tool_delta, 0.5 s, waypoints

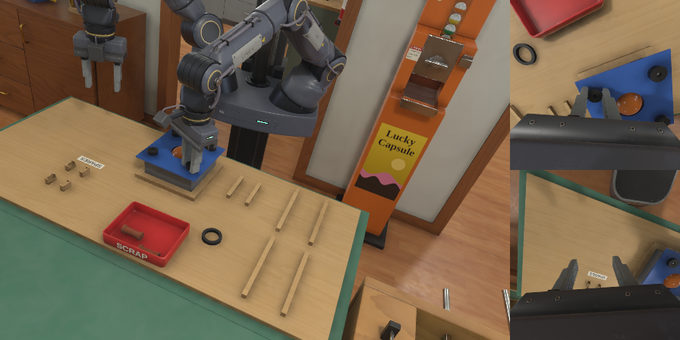R -302 470 904, 0 100 0, 100 0 4, 59. L -51 540 720, 0 100 0, -67 0 74, 23. Base. Camera 634, 11 59 80, 98 -18 0

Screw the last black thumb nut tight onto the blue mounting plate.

R500499501500499501499 L499501502500501587477
